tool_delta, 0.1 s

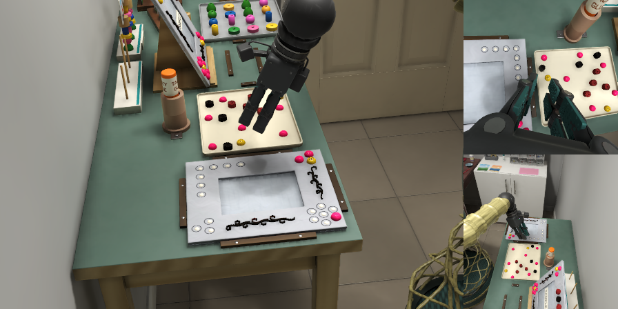R 9 603 961, -40 91 12, 28 0 96, 23. Camera 1510, -4 58 81, 100 6 0

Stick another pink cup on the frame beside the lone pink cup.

R532539520497500505500
